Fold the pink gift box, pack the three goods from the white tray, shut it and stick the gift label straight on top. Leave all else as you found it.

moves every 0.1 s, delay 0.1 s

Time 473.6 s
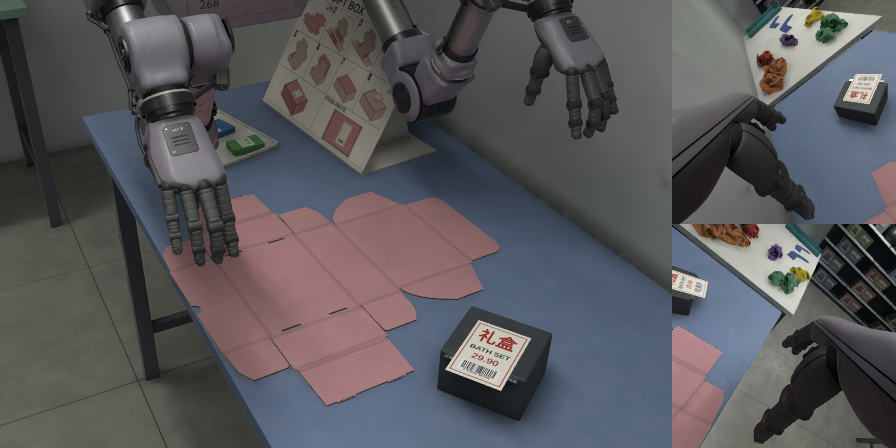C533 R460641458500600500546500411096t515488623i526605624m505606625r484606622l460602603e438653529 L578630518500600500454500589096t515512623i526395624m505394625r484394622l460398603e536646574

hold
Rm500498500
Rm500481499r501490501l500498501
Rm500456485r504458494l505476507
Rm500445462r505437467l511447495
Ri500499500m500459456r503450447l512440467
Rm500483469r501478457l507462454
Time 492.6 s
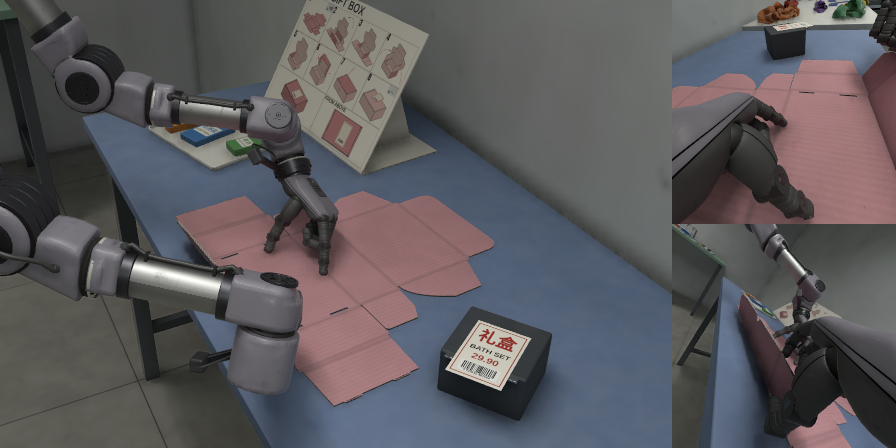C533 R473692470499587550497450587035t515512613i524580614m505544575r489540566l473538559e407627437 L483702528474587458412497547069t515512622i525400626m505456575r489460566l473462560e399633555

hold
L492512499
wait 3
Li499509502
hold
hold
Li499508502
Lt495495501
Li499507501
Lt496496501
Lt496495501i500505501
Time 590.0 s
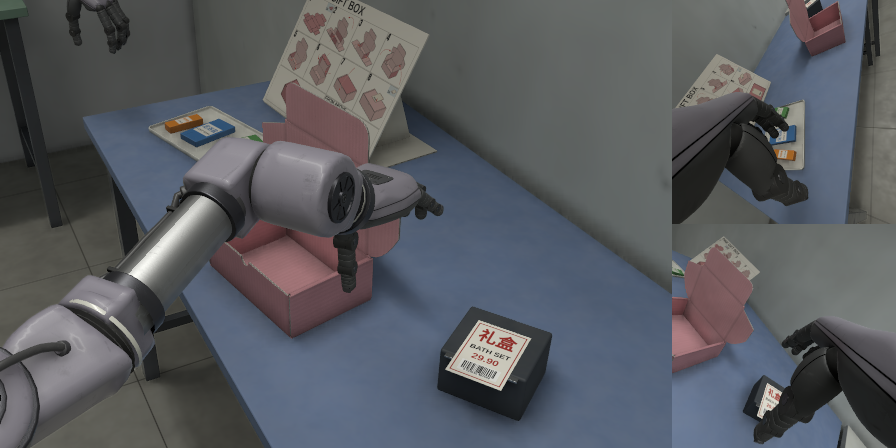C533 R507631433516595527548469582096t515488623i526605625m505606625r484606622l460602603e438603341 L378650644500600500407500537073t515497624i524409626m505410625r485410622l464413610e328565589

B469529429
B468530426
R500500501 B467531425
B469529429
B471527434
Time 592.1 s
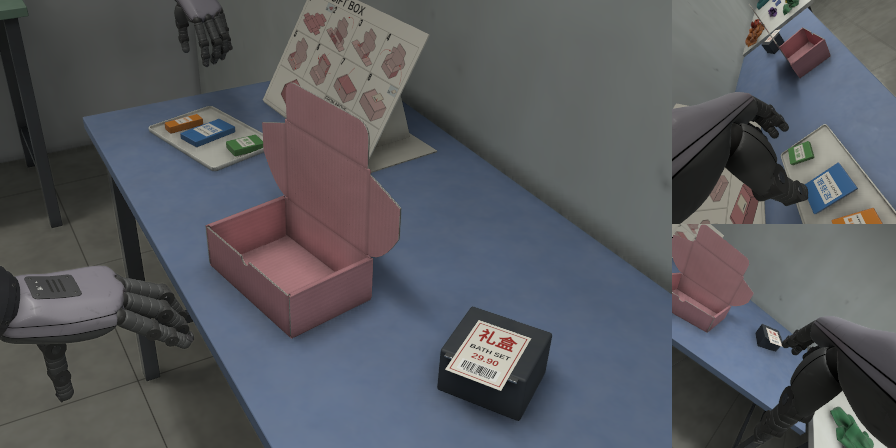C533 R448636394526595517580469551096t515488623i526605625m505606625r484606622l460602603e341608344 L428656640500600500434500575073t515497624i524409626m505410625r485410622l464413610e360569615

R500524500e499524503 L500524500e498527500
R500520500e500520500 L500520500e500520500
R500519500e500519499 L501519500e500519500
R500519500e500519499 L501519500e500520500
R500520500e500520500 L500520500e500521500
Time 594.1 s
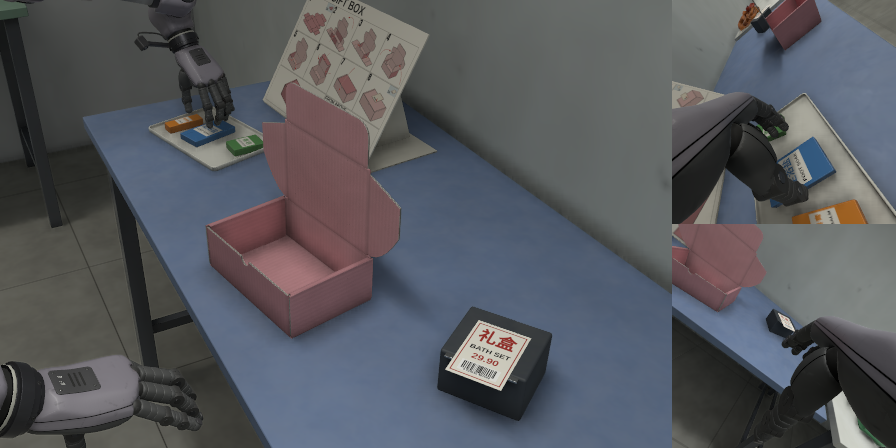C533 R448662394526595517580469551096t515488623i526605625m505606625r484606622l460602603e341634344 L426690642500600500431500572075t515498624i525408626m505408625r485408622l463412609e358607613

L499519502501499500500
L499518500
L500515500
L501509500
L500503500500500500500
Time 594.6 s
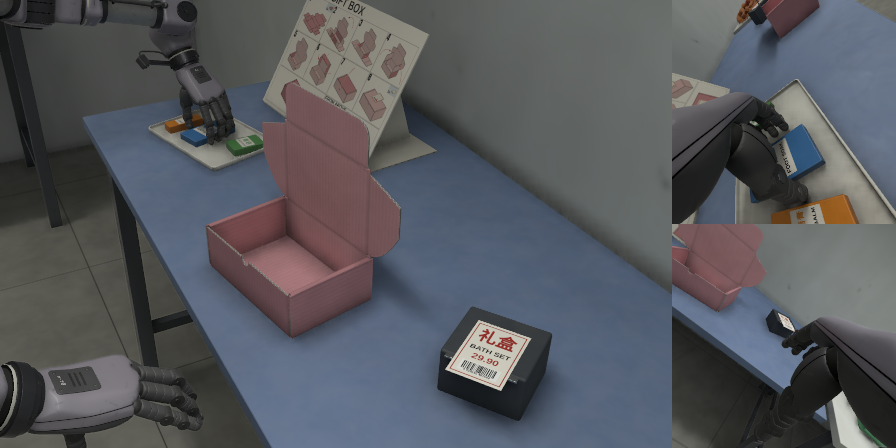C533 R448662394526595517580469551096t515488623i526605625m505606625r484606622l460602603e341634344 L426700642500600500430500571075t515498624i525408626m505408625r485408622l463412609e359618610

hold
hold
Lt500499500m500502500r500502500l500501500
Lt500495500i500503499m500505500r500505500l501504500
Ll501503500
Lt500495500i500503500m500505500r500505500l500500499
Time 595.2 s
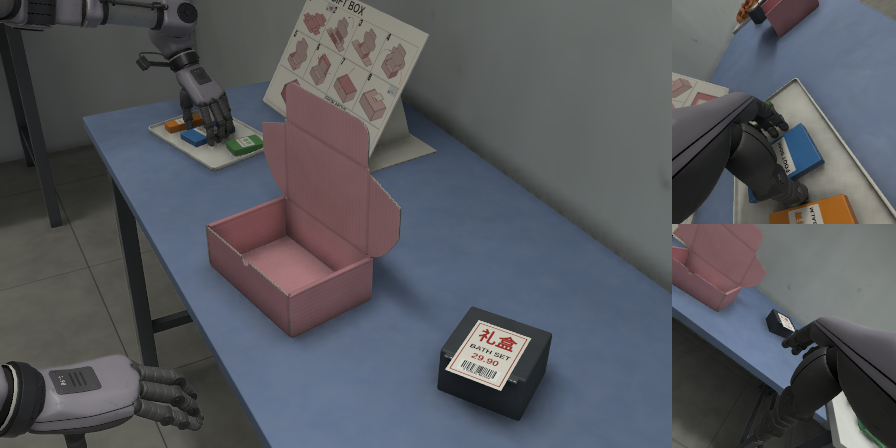C533 R448662394526595517580469551096t515488623i526605625m505606625r484606622l460602603e341634344 L425700642500600500430500571072t515497624i524409626m505410625r485410622l464416611e359619610

Lt500496500i500505500m500505500r500505500l499498498
Lt500496500i499506500m500505500r500505500
Lt500496500m500505500r500505500
Lt500496500i499505500m500505500r500505500l500501499
Lt500496500i500505500m500505500r500505500l501505500
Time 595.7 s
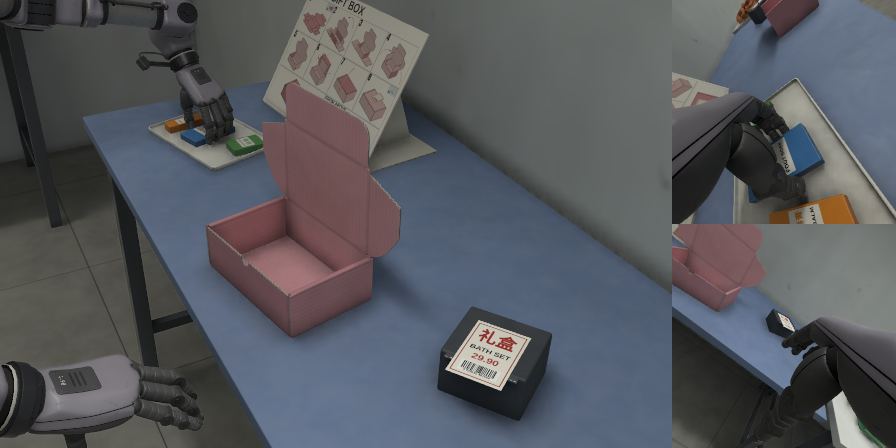C533 R448662394526595517580469551096t515488623i526605625m505606625r484606622l460602603e341634344 L425700642500600500430500571058t515490624i524417625m505417625r486418622l464417609e359619610

Lt500501500i500505500m500499500r500500499l501506500
Lt500497500i500501500m500500499r500501500l501505500
Lt501492500i500502500m500501500
Lt501489500m500503500
Lt501490499i500503500
Li500504499m500503499l500501500
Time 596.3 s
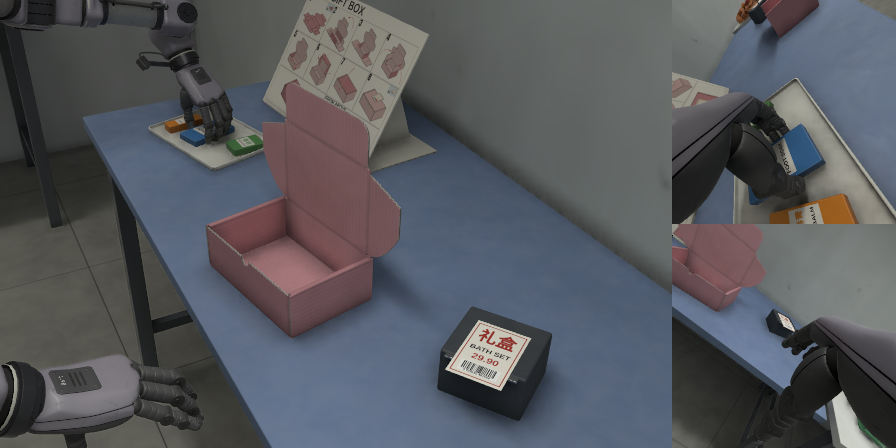C533 R448662394526595517580469551096t515488623i526605625m505606625r484606622l460602603e341634344 L425700642500600500430500571055t515489625i524419625m505419625r486420622l466424609e359619610

Lt500491499
hold
L500498500i500505500
L500491501
L502482500
L508475493
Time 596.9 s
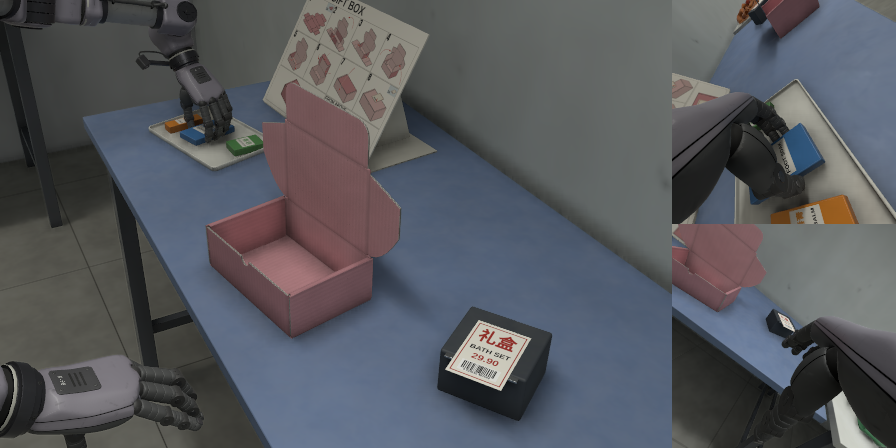C533 R448662394526595517580469551096t515488623i526605625m505606625r484606622l460602603e341634344 L425698642500600500430500571054t515489624i524419625m505419625r486419622l466425609e359618610

L516474482
L526482470
L532491462
L534495458
L532495459
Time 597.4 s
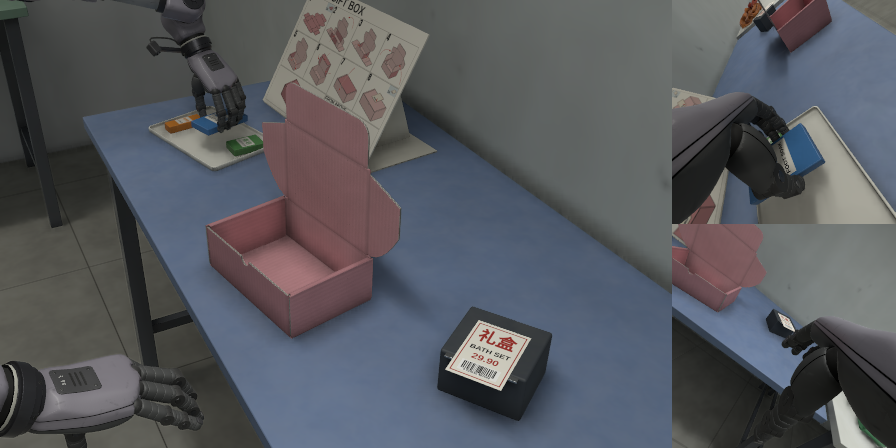C533 R448662394526595517580469551096t515488623i526605625m505606625r484606622l460602603e341634344 L436688631499600500430499571054t515489624i524420625m505419625r486419622l466425609e358607613

L528494458500501499500
L522493457
L514493455
L508493453
L501492452
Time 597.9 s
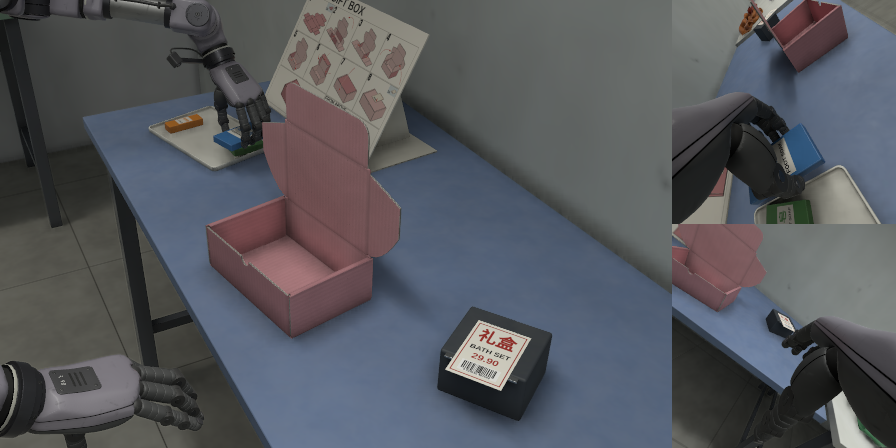C533 R448662394526595517580469551096t515488623i526605625m505606625r484606622l460602603e341634344 L449685607500600500430500572054t515489624i524420625m505419625r486419622l466425609e358614611

L496491450
L493491450
L491491449499501500500
L490491447
L491492448
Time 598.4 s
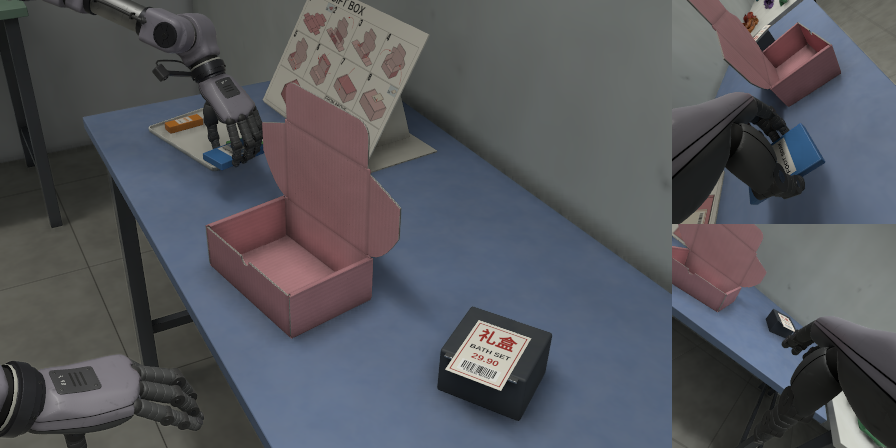C533 R448662394526595517580469551096t515488623i526605625m505606625r484606622l460602603e341634344 L448680580500600501431500572054t515489624i524420625m505419625r486419622l466425609e357605614

L495492449
L501493451
L508493451
L513494452
L518496455
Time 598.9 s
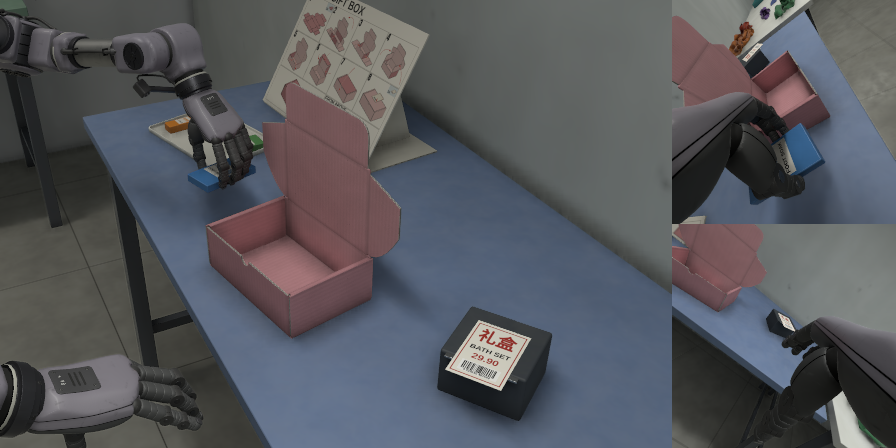C533 R448662394526595517580469551096t515488623i526605625m505606625r484606622l460602603e341634344 L447676553500600500431500572054t515489624i524420625m505419625r486419622l466425609e355643597

L523496456
L528497457
L532498458
L535499458
L535499459
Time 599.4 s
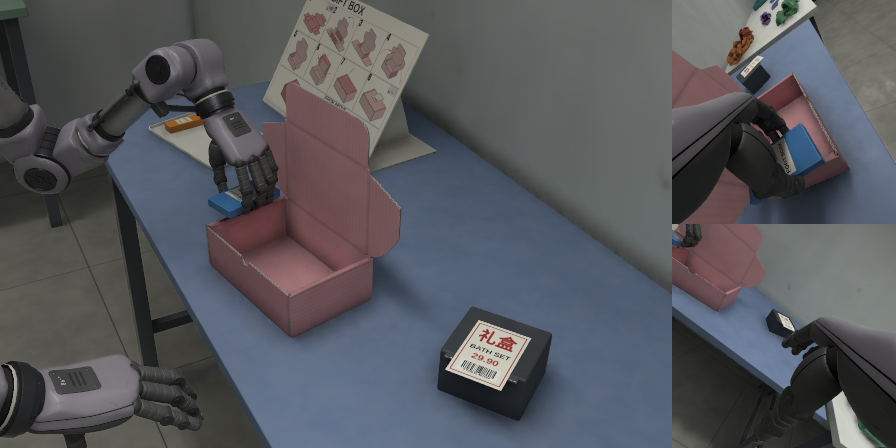C533 R448662394526595517580469551096t515488623i526605625m505606625r484606622l460602603e341634344 L460674529500600499431501572054t515489624i524420625m505419625r486419622l466425609e378669548

L534499460501501500500
L532501463
L526508470
L520516477
L511525487
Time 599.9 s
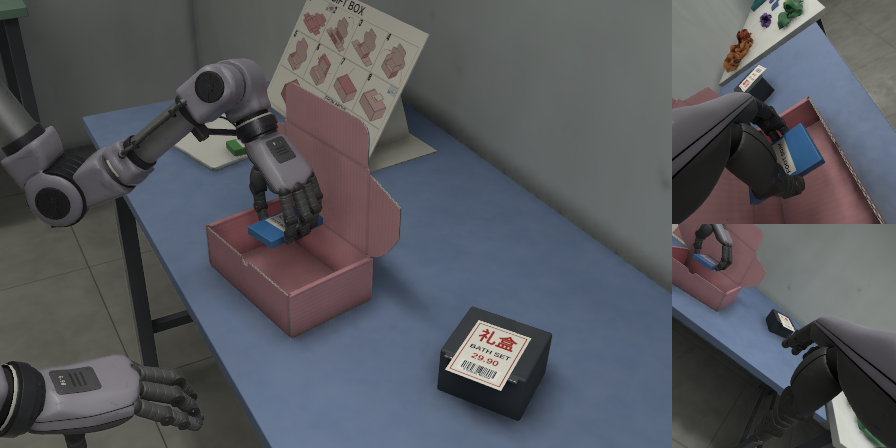C533 R448661394526595517580469551096t515488623i526605625m505606625r484606622l460602603e341634344 L478675509499600500431499573054t515489624i524420625m505419625r486419622l466425609e394664518

L505532495
L501535500
L500534501
L500529501
L500523500
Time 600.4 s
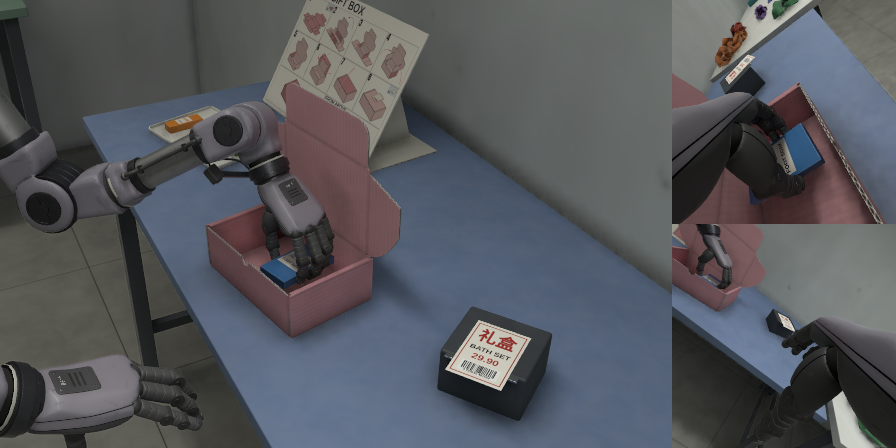C533 R448662394526595517580469551096t515488623i526605625m505606625r484606622l460602603e341634344 L481691505499600500431499573054t515489624i524420625m505419625r486419622l466425609e391665516

L500519500
L500515500
L500508500
hold
hold
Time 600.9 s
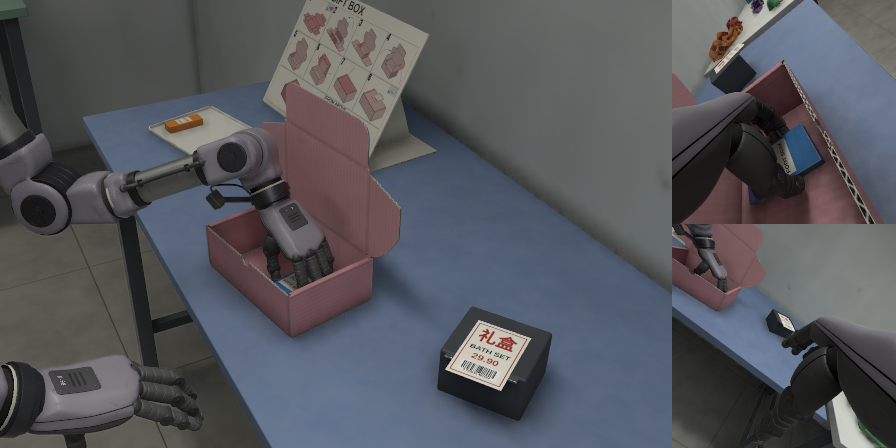C533 R448662394526595517580469551096t515488623i526605625m505606625r484606622l460602603e341634344 L481700505500600500431500573054t515489624i524420625m505419625r486419622l466425609e388666517

Lt500494500i500503500
Lt500498500i500501500m500501500r500501500
Lt500501500i500499500m500499500r500499500
Ll500499500
Li500499500m500499500r500498500l500498500
Lt500501500i500499500m500499500r500498500
Lt500503500i500497500m500497500r500497500l499496500
Lt500506500i501494500m500494500r499494500l498493500
Lt500504500l498490500
Ll499495501
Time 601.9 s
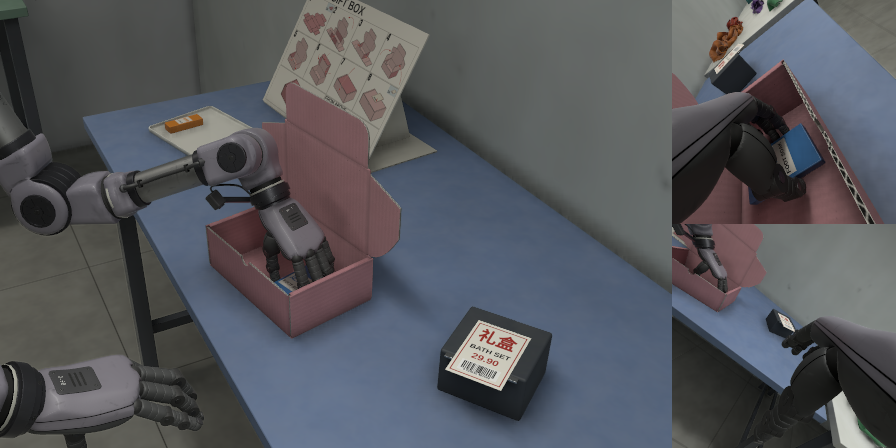C533 R448662394526595517580469551096t515488623i526605625m505606625r484606622l460602603e341634344 L481700505500600500431500573063t515493624i524415625m505415625r486415622l465420609e388666517

Ll499496500
Lm500499500
L500498500
L500487500
L500474500
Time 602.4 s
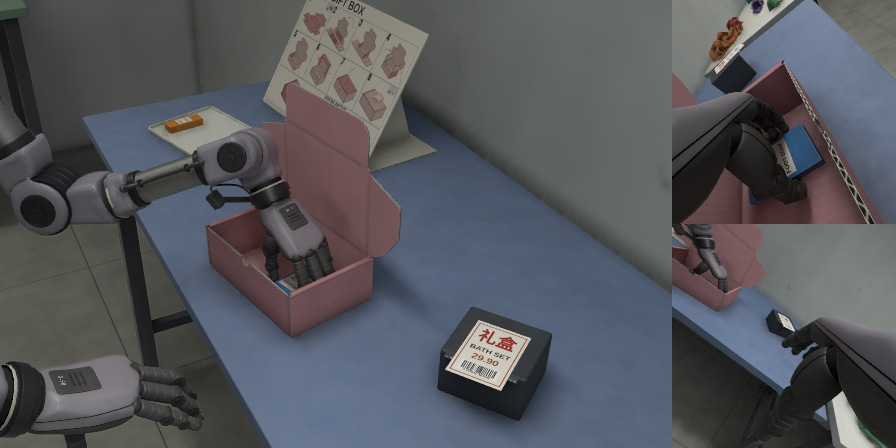C533 R448662394526595517580469551096t515488623i526605625m505606625r484606622l460602603e341634344 L481700505500600500431500573068t515495624i524412625m505412625r486412622l464413610e388666517

L500462501
L499455502
L494458507
L488467514500501500500
L479480524
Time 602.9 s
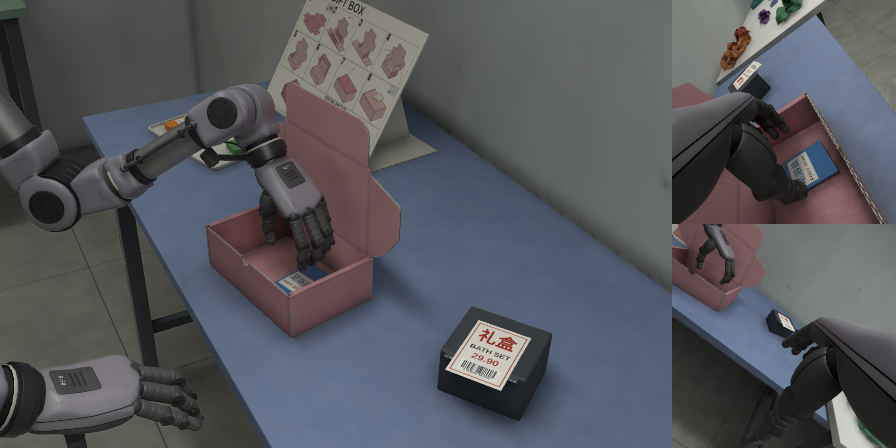C533 R448661394526595517580469551096t515488623i526605625m505606625r484606622l460602603e341634344 L480680507500600500431500573069t515495624i524412625m505412625r486412622l464413610e393664516

L472492532500501501500
L467498538
L467500539499501501500
L467501539
L467502540500501500500
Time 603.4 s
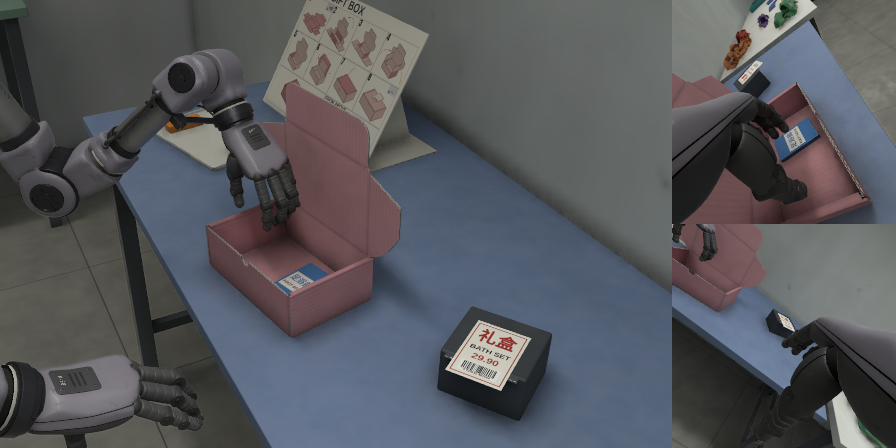C533 R448662394526595517580469551096t515488623i526605625m505606625r484606622l460602603e341634344 L465674524500600500432500574069t515495624i524412625m505412625r486412622l464413610e383669538

L469502541500502500500
L472502541
L478503543499501501500
L483504544499501501500
L489505546499501500500
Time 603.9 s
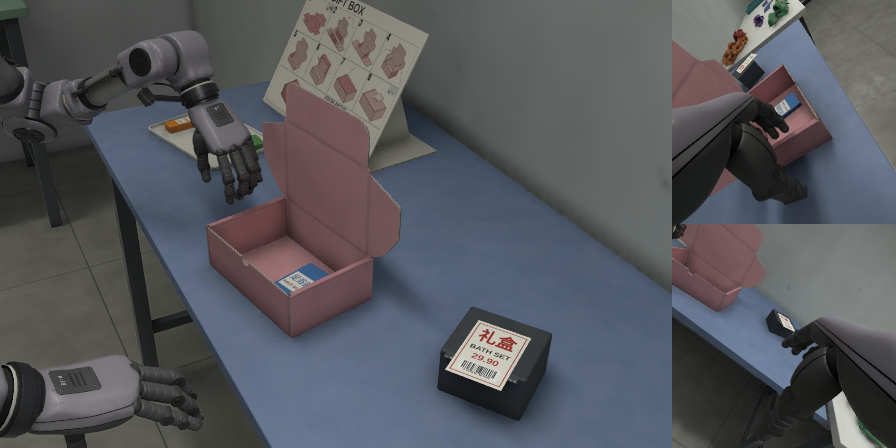C533 R448662394526595517580469551096t515488623i526605625m505606625r484606622l460602603e341634344 L449676545500600500434500575069t515495624i524412625m505412625r486412622l464413610e361655584

L494506547500502500500
L499506548500502500500
L505507548
L509508551500501499500
L510508552500502499500
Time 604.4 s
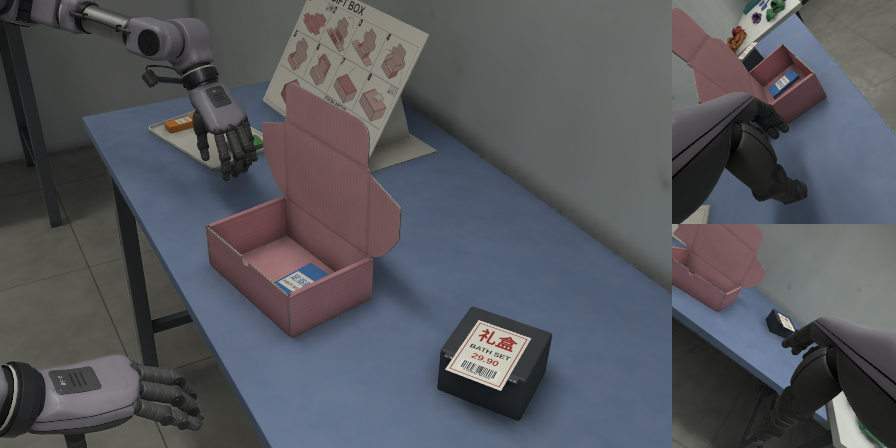C533 R448662394526595517580469551096t515488623i526605625m505606625r484606622l460602603e341634344 L446679570500600500437500577069t515495624i524412625m505412625r486412622l464413610e355615611

L510508552500502500500
L510509551500502500500
L510509550501502500500
L509509550501503500500
L504508549501503501500
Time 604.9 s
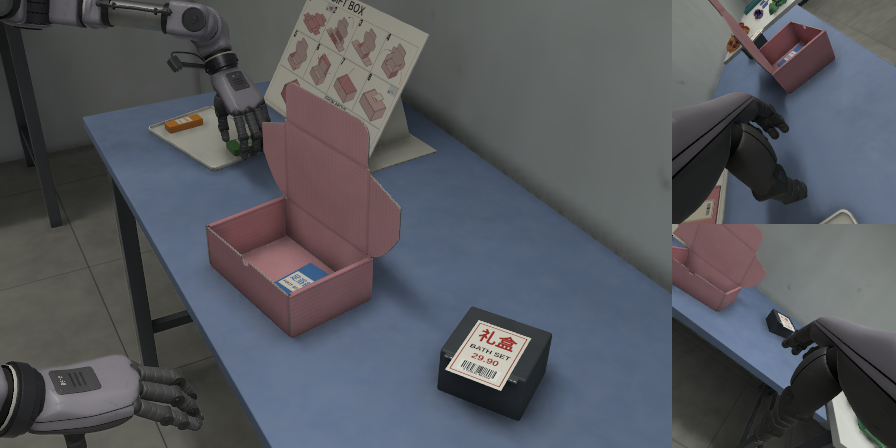C533 R448662394526595517580469551096t515488623i526605625m505606625r484606622l460602603e341634344 L451683599501600499439501580069t515495624i524412625m505412625r486412622l464413610e360620609

L498506550501504501500
L490504550501506500500
L486502546501507500500
L490501529
L497500509
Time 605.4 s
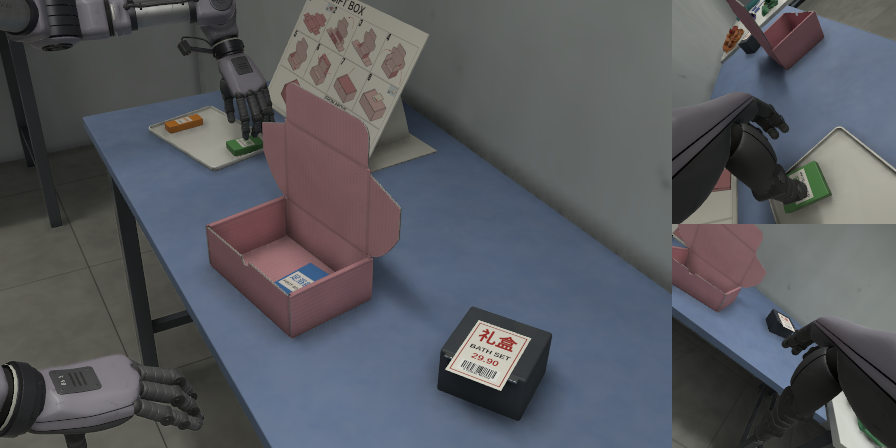C533 R448662394526595517580469551096t515488623i526605625m505606625r484606622l460602603e341634344 L448686625501600499447501585069t515495624i524412625m505412625r486412622l464413610e372626604

L499500501
hold
L500501501t500498500i500502500m500502500r500502500l500501500
L500509501500502500500t500495500i499506500m500505500r500505500l501503500
L499518501500503500500l501503499
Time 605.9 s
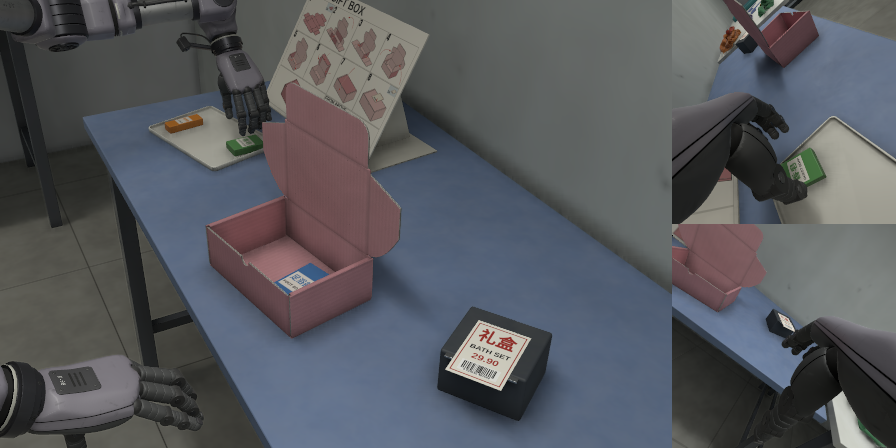C533 R448662394526595517580469551096t515488623i526605625m505606625r484606622l460602603e341634344 L447686628500600500448500585068t515495624i524412625m505412625r486412622l464414610e373626604

L499520500500502500500t500495500i500505500m500505500r500505500
L498517500t500499500i500501500m500500501
L499514501500501500500t501493500i500504500m500502500l500501499
L500512501t500499500i500501500
L501511500t500498500i500501500
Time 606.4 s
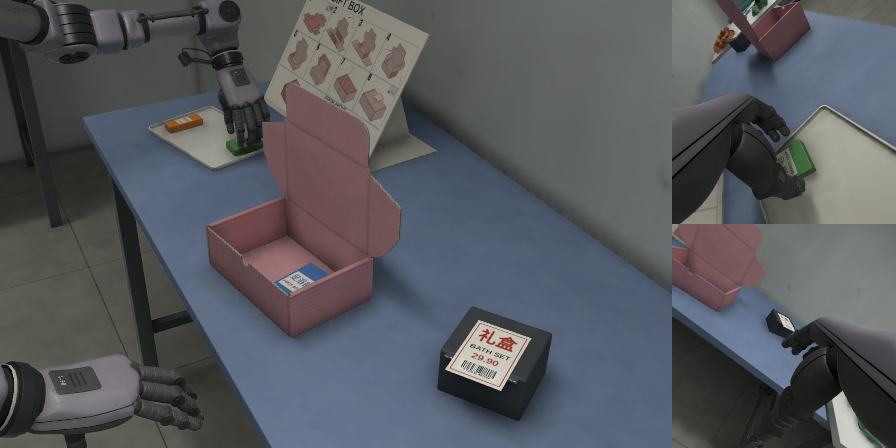C533 R448662394526595517580469551096t515488623i526605625m505606625r484606622l460602603e341634344 L447695628500600499451501587056t515489624i524419625m505417626r486418622l465418609e378630600

L500510500i500499500m500501500
L500507500
L499504500501500501500
hold
hold
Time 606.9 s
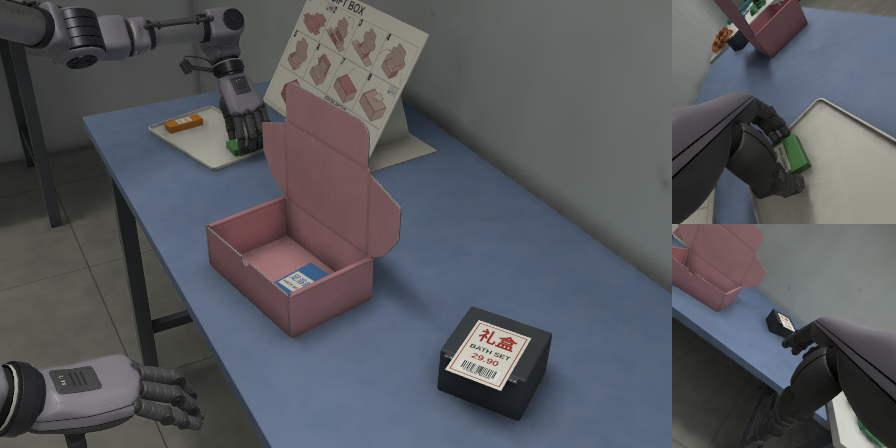C533 R448662394526595517580469551096t515488623i526605625m505606625r484606622l460602603e341634344 L447699628501600499451501587052t515487624i524420625m505421624r486419622l465419609e381632598

Lt500498500i500502500m500500501r500502500l501504500
L499503500t500495500i500505500m500504501r500505500l501507500
hold
L500503499t500496500i500505500m500504501r500505500l501506500
Lt500501500i500505500m500499500r500505500l501506500
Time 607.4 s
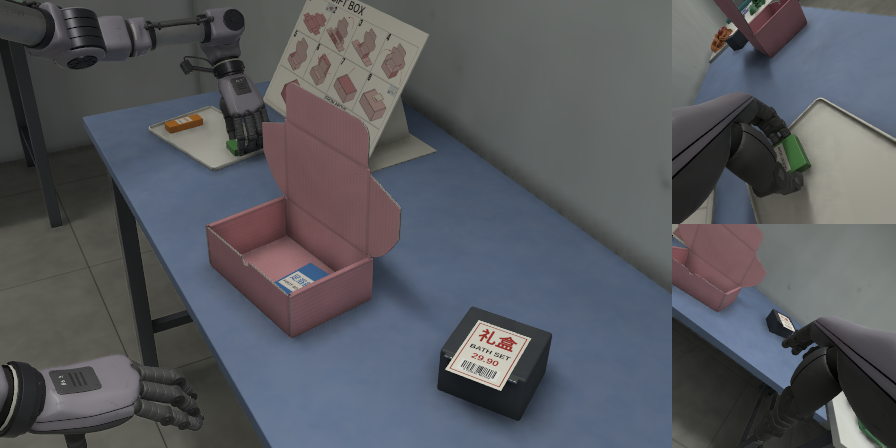C533 R448662394526595517580469551096t515488623i526605625m505606625r484606622l460602603e341634344 L447699628500600500451501587045t515484624i523423625m505424625r486422622l466425609e381632598

Li500505500r500505500l501505500
L499501500t500496500i500501500m500501500r501506500l500501500
L499493500t501490499i500501500r500505500
L500484498t501488498i500501499m500502500r500501500
L503475492500498500500i500504499m500503500r500502499
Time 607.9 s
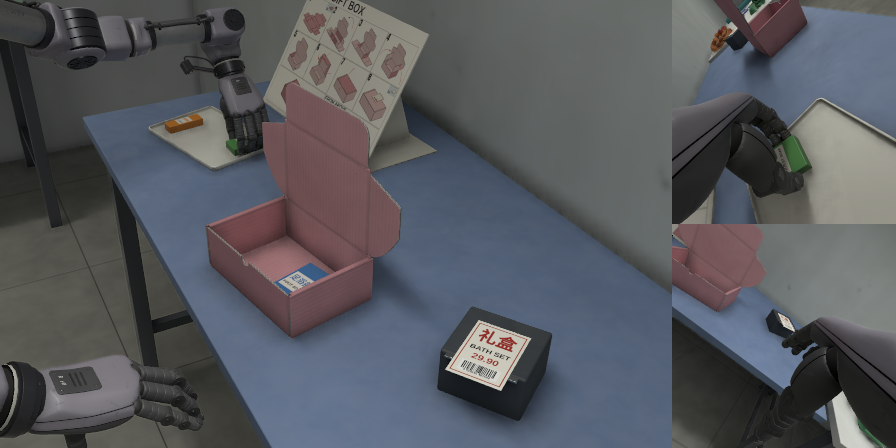C533 R448662394526595517580469551096t515488623i526605625m505606625r484606622l460602603e341634344 L447698628500600500451500587044t515484625i523426626m505426625r487427622l467430609e381632598

L506472485500497500500t500490499i500505499l500501500
L504482487t500491499i500506499
Lr500502500
hold
hold
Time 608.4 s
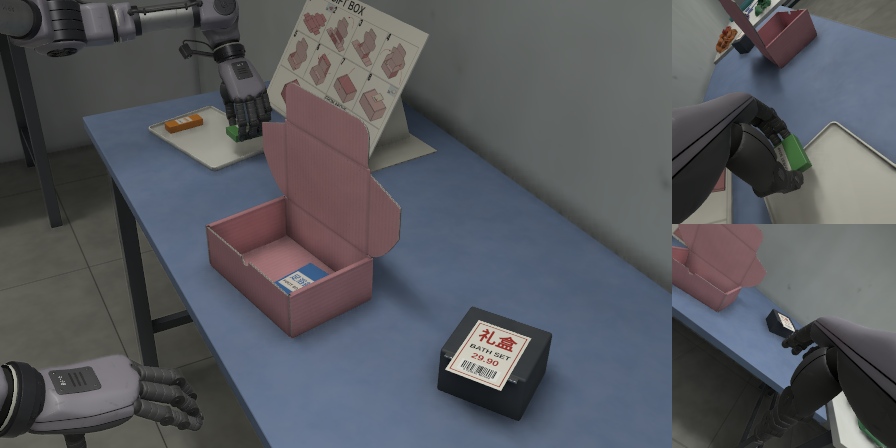C533 R448662394526595517580469551096t515488623i526605625m505606625r484606622l460602603e341634344 L449689623500600500449500586042t516483624i523426625m505426625r487427622l467430609e372628603

L506495481500497499500
L511491460500494499500
L506491451500494500500
L500490450499495500500
L495490450499497500500
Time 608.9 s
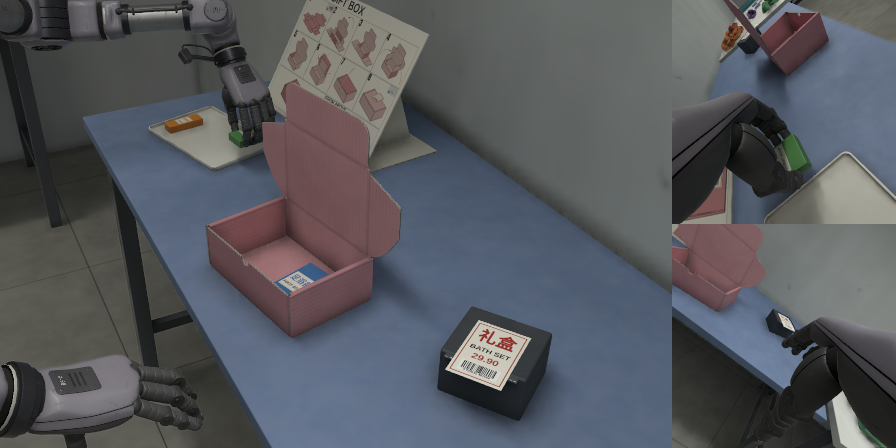C533 R448662394526595517580469551096t515488623i526605625m505606625r484606622l460602603e341634344 L452686610500600501443499582042t515483624i523426625m505426625r487426622l467430609e365626606

L492491450499497500500
L490491448
L490491449499498500500
L490490448499498500500
L490491449499498500500
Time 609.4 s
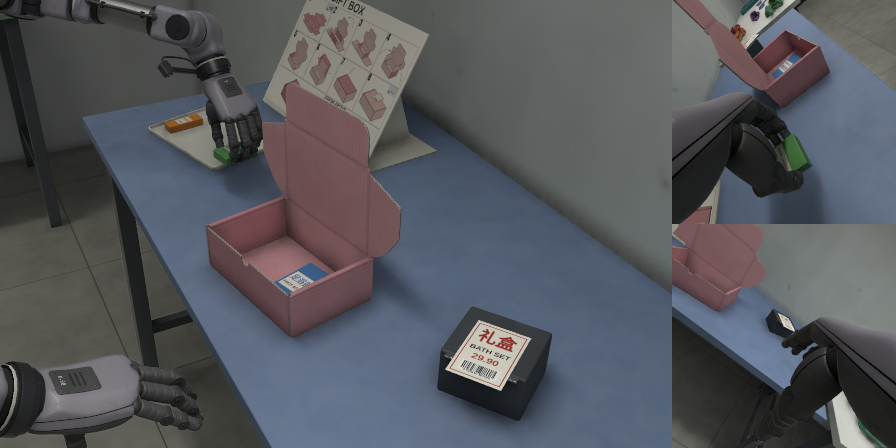C533 R448662394526595517580469551096t515488623i526605625m505606625r484606622l460602603e341634344 L448681582500600500439500579042t515483624i523426625m505426625r487426622l467430609e357613612

L492492449500498500500t499490499i500504500m500503499r500503499
L495493451500498500500
L502493452499498499500
L509493455499498499500
L515494456500497500500
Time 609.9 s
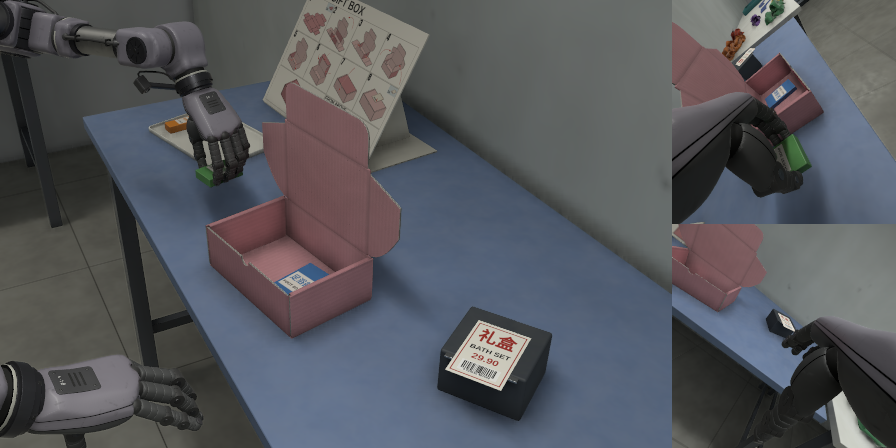C533 R448662394526595517580469551096t515488623i526605625m505606625r484606622l460602603e341634344 L445676555500600500436500577042t515483625i523426625m505426625r487427622l467430609e355635602

L521495457
L527496459500499500500
L532497460500498500500
L533499462
L530502465501499500500
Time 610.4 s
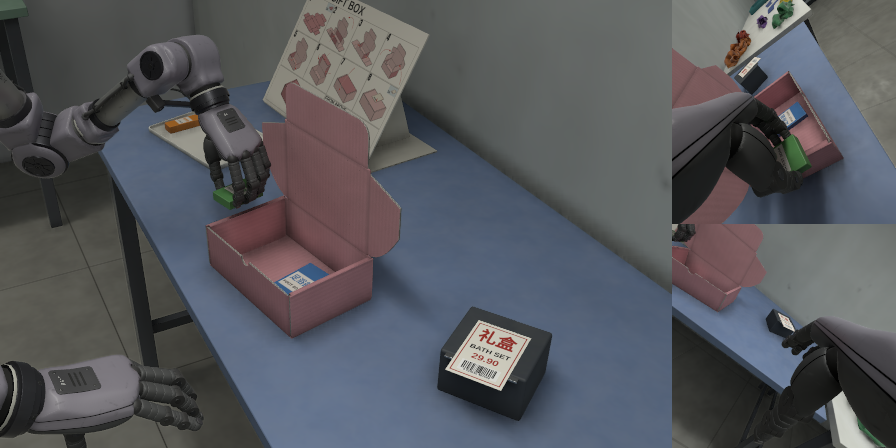C533 R448662394526595517580469551096t515488623i526605625m505606625r484606622l460602603e341634344 L457674533500600499432501574042t515483625i523426625m505426625r487427622l467430609e374668557

L524509473
L517516482
L509525491
L504530496
L501533499500499500500
